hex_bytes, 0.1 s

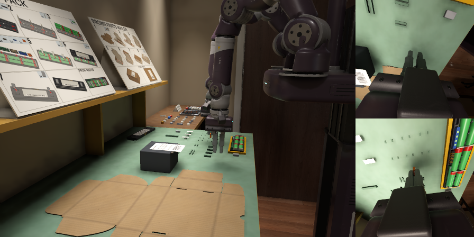R 156 326 1239, -2 100 0, 97 2 -23, 5. L 154 328 991, 0 100 0, 97 0 -24, 13. Base. Camera 384, 0 21 98, 100 -1 0

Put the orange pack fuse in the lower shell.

8C18E27F0800800800FFF800800800800800800DCD800800800
